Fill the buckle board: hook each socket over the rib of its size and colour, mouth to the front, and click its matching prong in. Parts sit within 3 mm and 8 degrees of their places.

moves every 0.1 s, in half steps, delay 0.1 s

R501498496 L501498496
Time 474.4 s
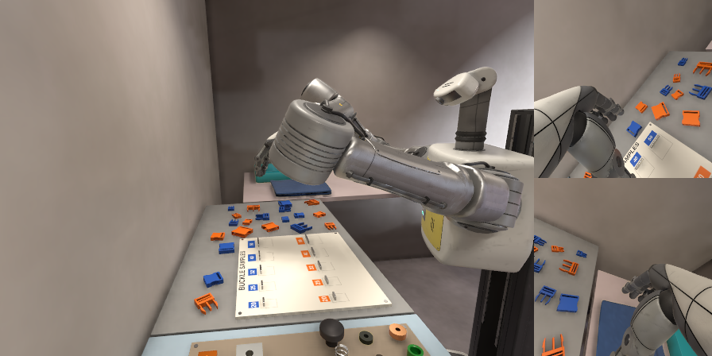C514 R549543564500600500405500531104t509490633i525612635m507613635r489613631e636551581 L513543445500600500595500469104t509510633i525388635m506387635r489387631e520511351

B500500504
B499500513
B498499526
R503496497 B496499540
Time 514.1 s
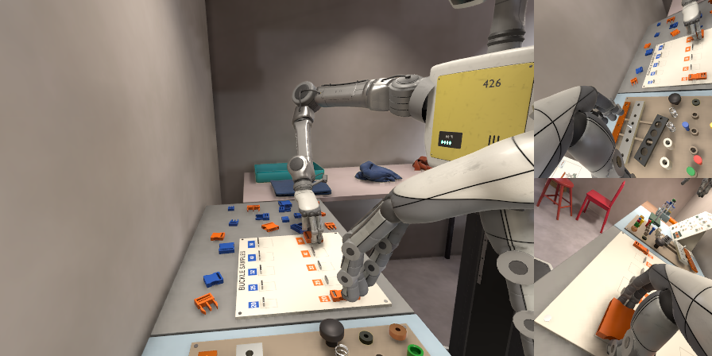C514 R538599455504600498506498400051t513516634i525583635m507583635r489547560e546488540 L537539296500600500575500433104t509510633i525388635m506387635r489387631e641484265

Rt500512499
Rt500512498
Rt500509499i500496500m499496500
Rt500503500i500498500m500499500
R501496502t500499500i500501500m500500499
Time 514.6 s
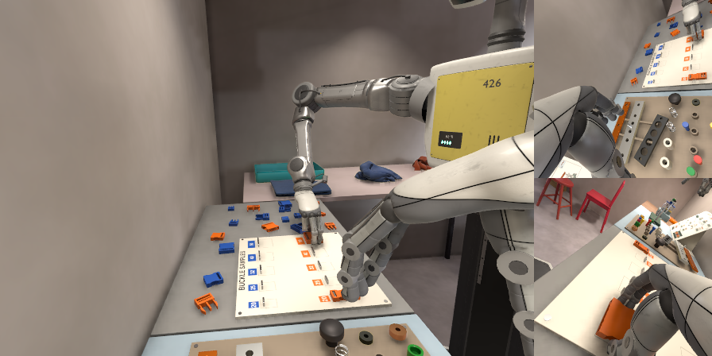C514 R538599455504600498506498400051t513516634i525584635m507584635r489547560e546488540 L537539296500600500575500433104t509510633i525388635m506387635r489387631e641484265

Rm500500499
R502498501i500501500m500501500
Rt500499500i500501500m500501500
R502498501t500497500i500503500m500503500
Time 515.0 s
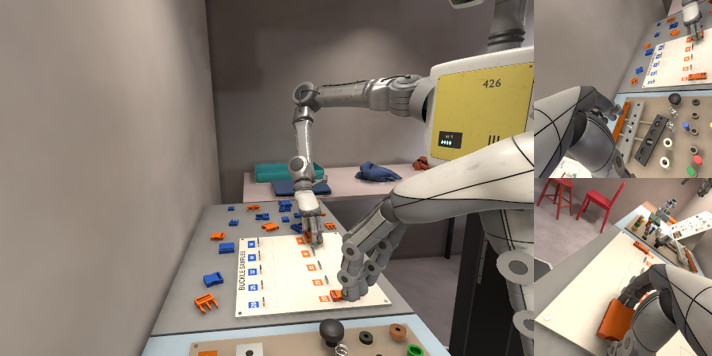C514 R538599455504600498506498400054t513515634i525585635m507585635r489547560e546487540 L537539296500600500574500433104t509510633i525388635m506387635r489387631e641484265

R502494501t499494500i500507500m500508500r500499503
R502490501t499492500i500509500m500510500r500497506
R502486501t498491500i500510500m500511500r500497507
R502482501i500507500r500498507
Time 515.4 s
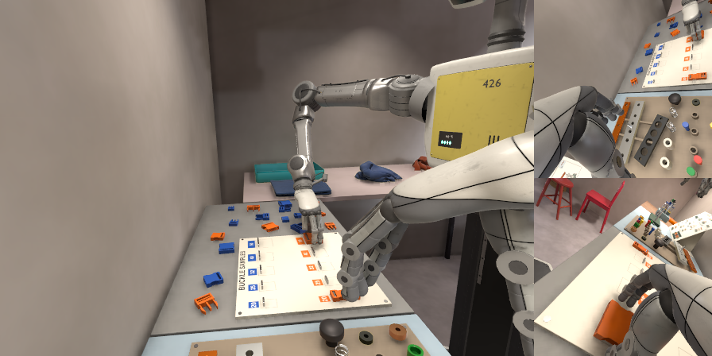C514 R538598455503600498506498400070t512507634i526594635m507594635r489545565e547487540 L537539296500600500574500433104t509510633i525388635m506387635r489387631e641484265

R499472504500502500500
R495464511500504500500r500500503
R484462531500516500500
R469466554500528500500
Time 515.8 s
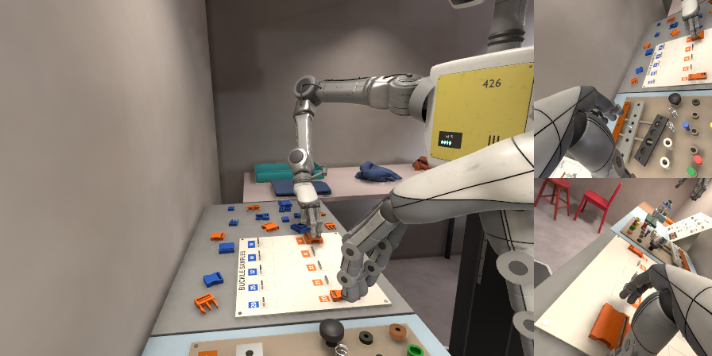C514 R537591457503600498503498400080t511502634i526599635m507599635r489543571e548481541 L537539296500600500574500433104t509510633i525388635m506387635r489387631e641484265

R454474579500542500500
R441484596500550500500
R435494605501554502500
R434498607501556502500
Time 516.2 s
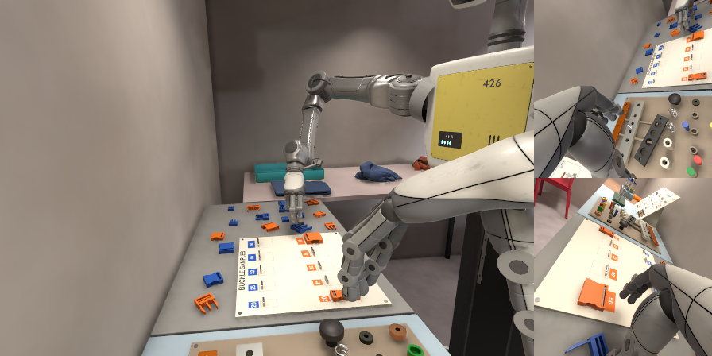C514 R526587475503600497471498404081t511502634i526599635m507599635r489543571e562477551 L537538296500600500575500433104t509510633i525388635m506387635r489387631e641484265

R434500607502558501500
R434500607504556501500
R435500605503556503500
R434498607503558503500
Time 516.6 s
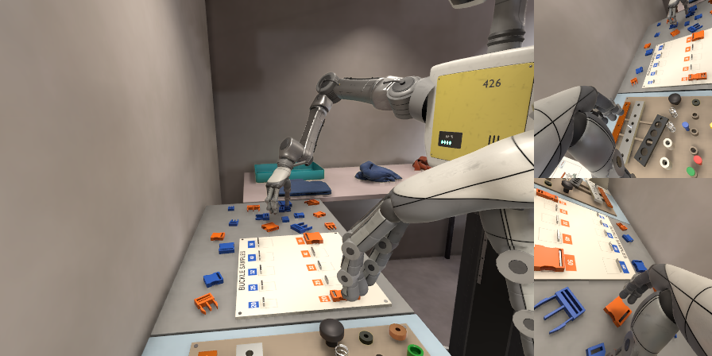C514 R511587498502600498434499425081t511502634i526599635m507599635r489543571e574478558 L537539296500600500575500433104t509510633i525388635m506387635r489387631e641484265

R434500607503558503500
R433504604503556503500
R433514604501556502500
R433520602502556501500
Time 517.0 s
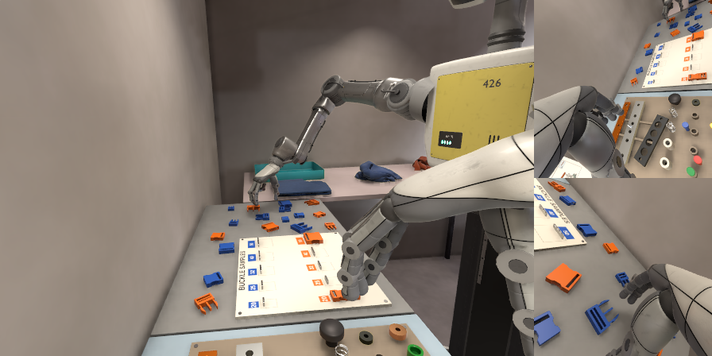C514 R497588521501600499409500458081t511502634i526599635m507599635r489543571e580480561 L537538296500600500574500433104t509510633i525388635m506387635r489387631e641484265

R440526592502550501500
R451526576504542501500
R468524549504530501500
R485516525501516502500
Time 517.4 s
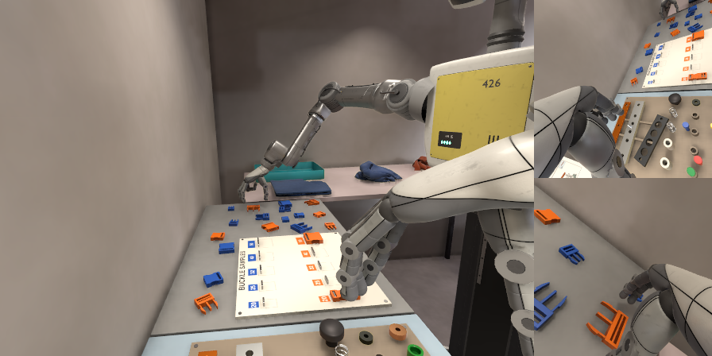C514 R485593540501600499400501491081t511502634i526599635m507599635r489544571e577487561 L537539296500600500574500433104t509510633i525388635m506387635r489387631e641484265

R496508507501506502500
hold
hold
R502500499
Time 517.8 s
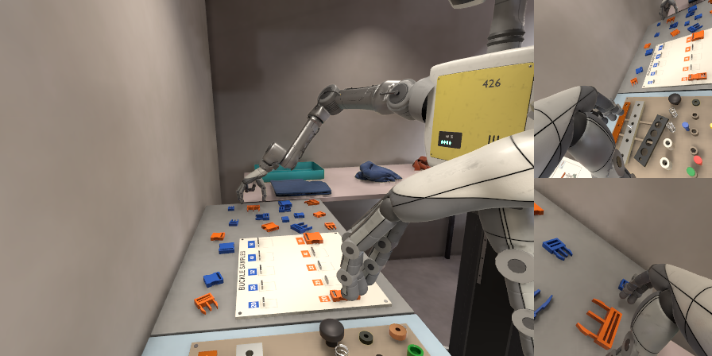C514 R484595542500600500400500495081t511502634i526599635m507599635r489543571e576490561 L537538296500600500574500433104t509510633i525388635m506387635r489387631e641484265

R502502499t500502500i500499500m500498500
R502510499t501505500i500495500m500495500
R503520497m500495500
R503522497500502500500t501505500i500495500m500495500
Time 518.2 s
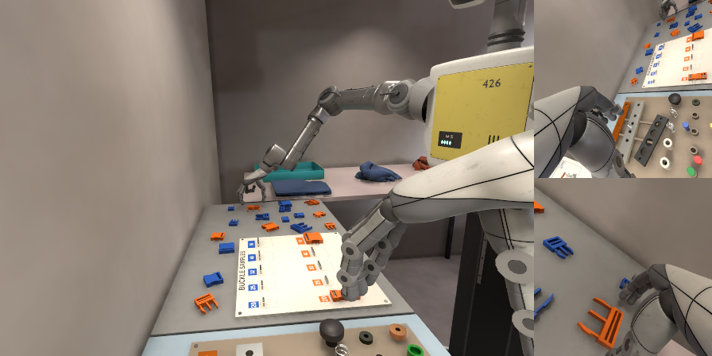C514 R484596541500600500400500495074t511506634i525596635m507596635r489543571e576491561 L537539296500600500574500433104t509510633i525388635m506387635r489387631e641484265

R502518501t501505500i500495500m500495500
R502514499t501505500i500495500m500495500e491510495
R504510499t501505500i500495500m500495500
R502504501t501505500i500495500m500495500
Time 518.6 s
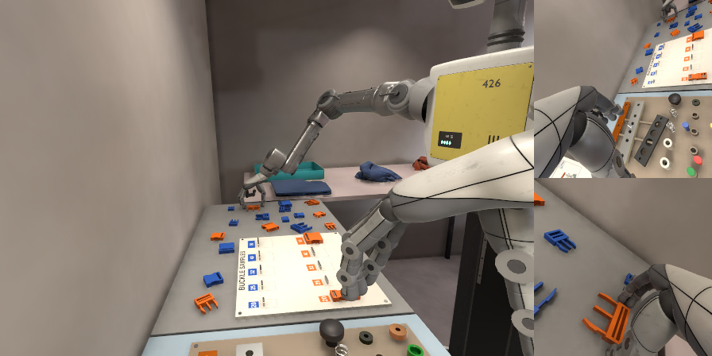C514 R484601541500600500400500496062t512512634i525590635m507590635r489543571e575494560 L537539296500600500574500433104t509510633i525388635m506387635r489387631e641484265

Rt501504500i500495500m500495500
Rt501504500i500495500m500495500
Rt500501500i500499500m499500500
Rt501518498i499493499m499493498r500500499
Rt503536492i499484497m499485496r500500497
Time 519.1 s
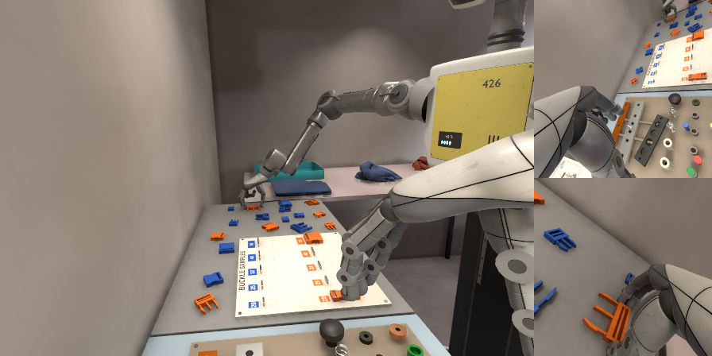C514 R484601541500600500400500496056t513514634i526585636m507586635r489543571e575495560 L537539296500600500574500433104t509510633i525388635m506387635r489387631e641484265

Rt505547485i498477495m500478493
Rt504545485r500500497
Rt505546484i498474494m499476492r500500497
Rt505546484r500500497
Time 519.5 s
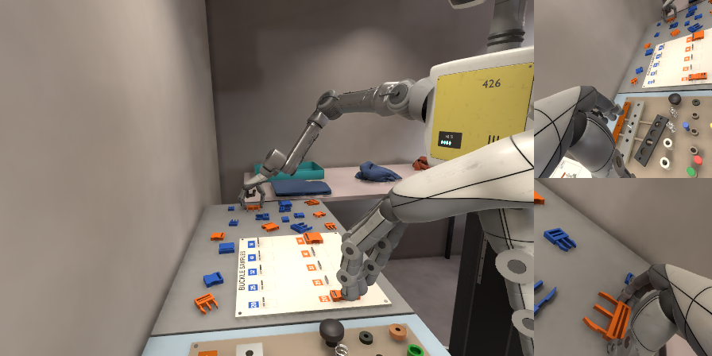C514 R484601541500600500400500496051t513517634i526585635m507585635r489544567e575495560 L537539296500600500575500433104t509510633i525388635m506387635r489387631e641484265

Rt504546484r500500497
Rt505546484r500501497
R504498499t504546484m499476493r500501497
Rt504546484
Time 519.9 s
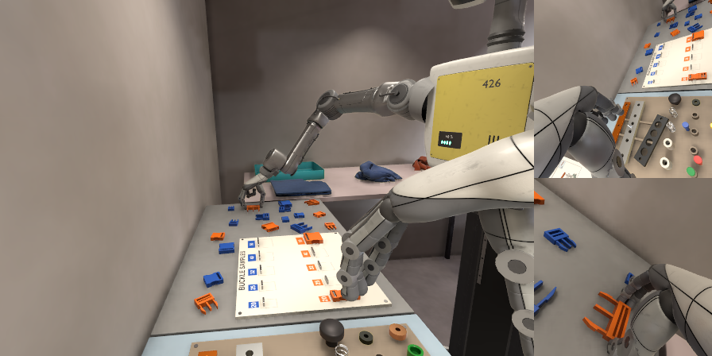C514 R484601541500600500400500496051t513517634i526585635m507585635r489544563e575495560 L537539296500600500574500433104t509510633i525388635m506387635r489387631e641484265

Rt504546484r500501498
R502498499t504546484
Rt504546484r500501499
Rt504546484r499501499
R502492499t504546484
R502482499t504546484
